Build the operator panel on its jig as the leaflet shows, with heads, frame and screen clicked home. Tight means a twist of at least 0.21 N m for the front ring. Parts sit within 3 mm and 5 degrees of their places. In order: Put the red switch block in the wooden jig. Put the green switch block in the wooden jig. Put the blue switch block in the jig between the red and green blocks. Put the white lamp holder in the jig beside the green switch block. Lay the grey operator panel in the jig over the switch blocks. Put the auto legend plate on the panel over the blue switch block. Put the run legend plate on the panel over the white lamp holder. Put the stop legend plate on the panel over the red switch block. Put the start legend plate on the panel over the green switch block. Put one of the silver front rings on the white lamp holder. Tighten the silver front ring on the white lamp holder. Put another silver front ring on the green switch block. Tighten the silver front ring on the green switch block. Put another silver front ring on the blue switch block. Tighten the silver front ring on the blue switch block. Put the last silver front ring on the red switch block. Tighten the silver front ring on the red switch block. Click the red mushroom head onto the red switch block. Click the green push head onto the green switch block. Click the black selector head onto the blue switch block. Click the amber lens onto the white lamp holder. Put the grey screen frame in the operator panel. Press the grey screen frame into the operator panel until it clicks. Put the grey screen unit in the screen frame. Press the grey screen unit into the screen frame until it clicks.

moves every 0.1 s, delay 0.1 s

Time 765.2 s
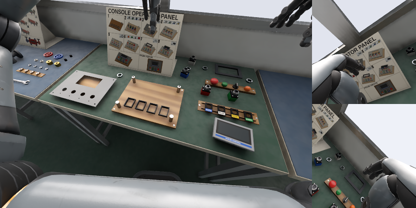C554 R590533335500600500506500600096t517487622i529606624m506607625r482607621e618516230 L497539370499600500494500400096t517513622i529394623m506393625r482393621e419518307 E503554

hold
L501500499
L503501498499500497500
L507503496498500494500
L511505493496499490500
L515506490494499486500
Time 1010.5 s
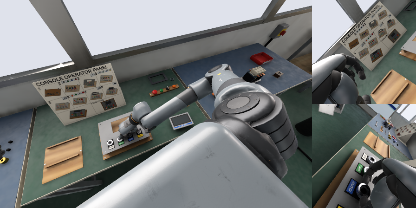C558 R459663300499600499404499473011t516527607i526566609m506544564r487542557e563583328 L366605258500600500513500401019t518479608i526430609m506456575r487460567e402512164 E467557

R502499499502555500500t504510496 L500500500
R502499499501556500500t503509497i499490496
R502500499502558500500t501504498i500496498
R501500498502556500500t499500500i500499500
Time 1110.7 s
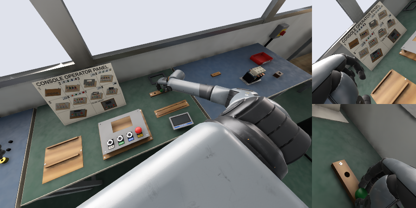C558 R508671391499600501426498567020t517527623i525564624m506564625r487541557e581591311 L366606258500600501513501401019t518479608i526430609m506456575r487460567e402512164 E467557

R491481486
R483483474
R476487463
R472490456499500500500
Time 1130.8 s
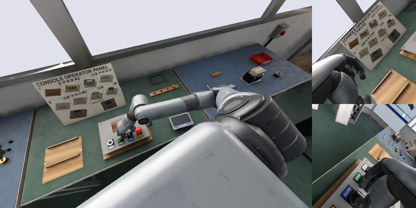C558 R459654299498600499414498449021t517528624i525565625m506566625r487540565e568594318 L366606258500600501513501401019t518479608i526430609m506456575r487460567e402512165 E467557

R517488523500506500500t500495500i500505500m500505500
R525494534500508500500t500491500i501509500m500509500
R532499542500510500500
R536503547500511500500
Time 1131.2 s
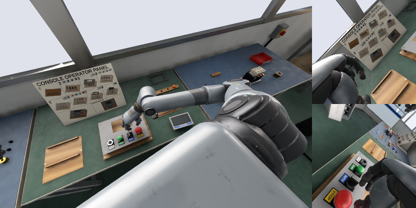C558 R468649311498600499409498458033t517522624i526572625m506572625r487540566e576587319 L366606258500600501513501401019t518479608i526430609m506456575r487460567e402512165 E467557

R537505549500511500500
R537505550500511500500
R537506550500512499500
R537506550500512499500
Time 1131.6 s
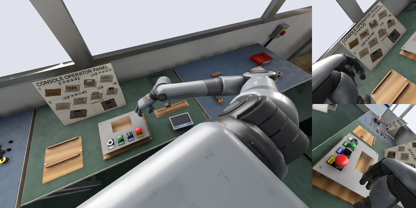C558 R484651332497600499403497474038t517520624i526574625m506574625r487540566e587575317 L366606258500600501513501401019t518479608i526430609m506456575r487460567e402512165 E467557

R537506550501512500500
R538506550501512500500
R538506550500512500500
R537506550500511500500
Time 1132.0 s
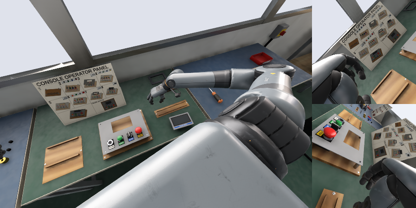C558 R500654355498600500400498493038t517520624i526574625m506574625r487540566e592568316 L366606258500600501513501401019t518479608i526430609m506456575r487460567e402512165 E467557

R537506550500511499500
R537506550500512499500
R537506550501512500500
R537506549501512500500
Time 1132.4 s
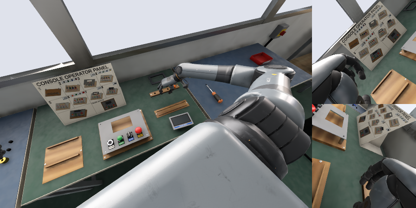C558 R516657377498600500401498510038t517520624i526574625m506574625r487540566e592568316 L366606258500600501513501401019t518479608i526430609m506456575r487460567e402512165 E467557

R535505546500511500500e489508507
R532504542500510499500
R526504534501508499500
R518503524501506499500
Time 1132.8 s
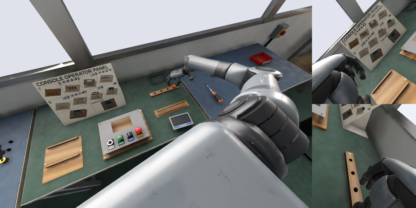C558 R529658394498600500403498524038t517520624i526574625m506574625r487540566e587572318 L366606258500600501513501401019t518479608i526430609m506456575r487460567e402512164 E467557

R511502514
R504500506500502500500
R501500501
hold
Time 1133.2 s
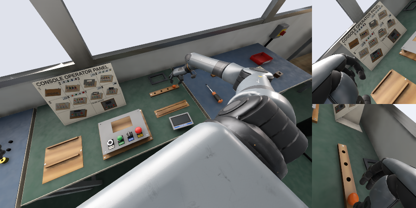C558 R535659401498600500405498530038t517520624i526574625m506574625r487540566e584575320 L366606258500600501513501401019t518479608i526430609m506456575r487460567e402512164 E467557

hold
R498507502
R497516503501499499500
R497522502
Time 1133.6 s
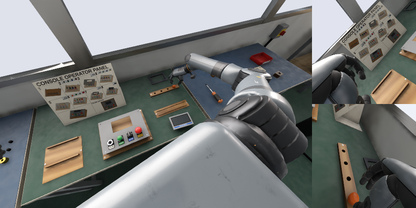C558 R535661402498600500405498530038t517520624i526574625m506574625r487540566e583576321 L366606258500600501513501401019t518479608i526430609m506456575r487460567e402512165 E467557

R498523501
R499518500
R500510500
R501505500
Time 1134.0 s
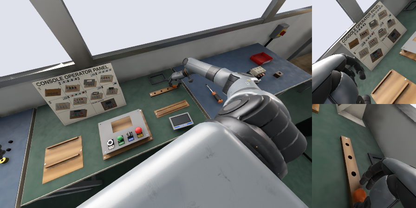C558 R534670402499600501404498529038t517520624i526574625m506574625r487540566e578581321 L366606258500600500513500401019t518479608i526430609m506456575r487460567e402512164 E467557

hold
hold
Rt500504500i500497500m500497500
Rt500507500i500495500m500495500
Rm500495500
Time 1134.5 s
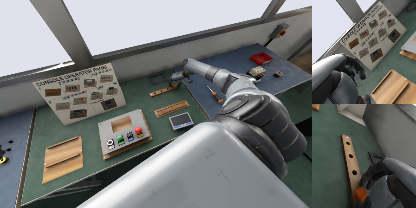C558 R534671403499600501404498529036t517520624i526573625m506573625r487540566e577582322 L366606258500600501513501401019t518479608i526430609m506456575r487460567e402512164 E467557

Rt500505500i500495500m500495500
Rt500504500i500495500m500495500
Rt500504500i500495500m500495500
Rt500500499i500499500m500499500
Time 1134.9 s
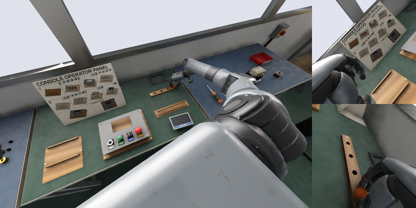C558 R534671403499600501404498529023t517527624i525567625m506567625r487540566e577582322 L366606258500600501513501401019t518479608i526430609m506456575r487460567e402512165 E467557

Rt501508498i500497499m500497499
Rt502515496i500494498m500494497r500500497
Rt502520494i499491497m500491496
Rr500500497
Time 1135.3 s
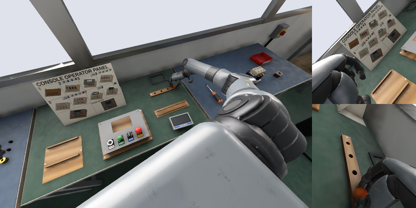C558 R534671403499600501404498529021t517528623i525566625m506566625r487540566e577582322 L366606258500600501513501401019t518479608i526430609m506456575r487460567e402512164 E467557

Ri499490498r500500497
Rr500500497
Rr500500497
hold
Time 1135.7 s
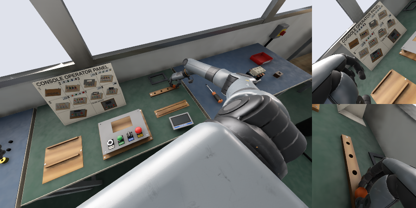C558 R534671403499600501404498529020t517529623i525566625m506565624r487540561e577582322 L366606258500600501513501401019t518479608i526430609m506456575r487460567e402512164 E467557

Ri499490497r500501497
hold
hold
R499491499r500501499
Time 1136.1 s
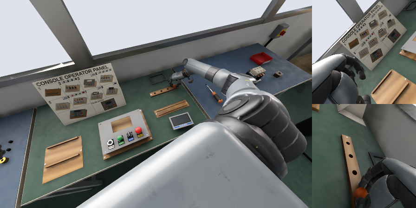C558 R534671403499600501404498529020t517529623i525566625m506565624r487541558e577582322 L366606258500600501513501401019t518479608i526430609m506456575r487460567e402512164 E467557

R497482498
R490479490e519483496
R481482479r500501499
R471486467
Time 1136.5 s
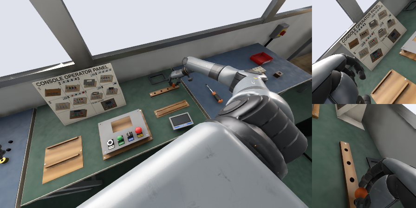C558 R531664399499600501404499530020t517529623i525566625m506565624r487542557e582578320 L366606258500600500513500401019t518479608i526430609m506456575r487460567e402512164 E467557

R464489460
R460492456
R459494454
R459495453
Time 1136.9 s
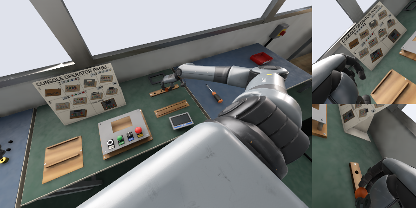C558 R515659382499600501404499530019t517529623i525566625m506565624r486543556e590570317 L366606258500600501513501401019t518479608i526430609m506456575r487460567e402512165 E467557

R458495454
R458495454
R459496453
R459496453
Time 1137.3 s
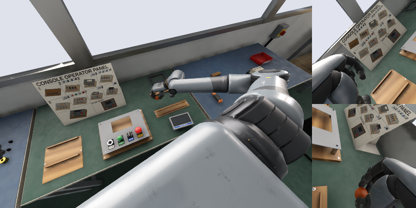C558 R497657361499600501404499530019t517529623i525566625m506565624r486543556e592571314 L366606258500600500513500401019t518479608i526430609m506456575r487460567e402512164 E467557

R459495454
R459495454
R459496454
R458495454
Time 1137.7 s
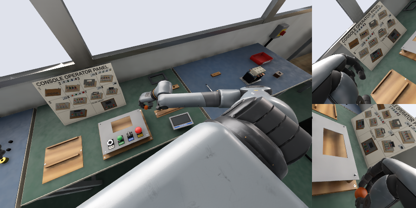C558 R479655341499600501405498530019t517529623i525566625m506565624r486543556e588585309 L366606258500600501513501401019t518479608i526430609m506456575r487460567e402512164 E467557

R458495454
R459495454
R459495453
R459495453
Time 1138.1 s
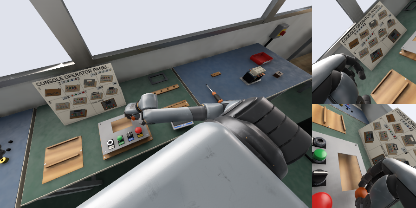C558 R461652321498600501405498530019t517529623i525566625m506565624r486543556e577600305 L366606258500600500513500401019t518479608i526430609m506456575r487460567e402512164 E467557

R459496454
R460497455
R462497456e459517489
R468500463
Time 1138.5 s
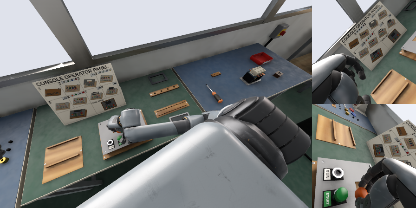C558 R444650301498600501405498530019t517529623i525566625m506565624r486543556e560612299 L366606258500600500513500401019t518479608i526430609m506456575r487460567e402512165 E467557

R475502471
R484506480
R491509489
R496507495
